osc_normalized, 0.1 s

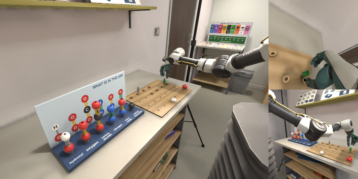R 456 -699 85, 0 0 -100, 71 -70 0, 41, tips 15 19 124, 24 75 125, 6 75 125, -10 40 66, -21 39 59. Base. Camera 338 391 520, 29 -84 -46, -95 -32 -2

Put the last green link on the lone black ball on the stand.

[0.000, 0.000, 0.000, 0.004, 0.000, -0.007, 0.14, 0.000, 0.000, 0.000, 0.000, 0.000, 0.000, 0.000, 0.000, 0.000, 0.000, 0.000, 0.000, 0.000, 0.000, 0.000, 0.000, 0.000, 0.000]
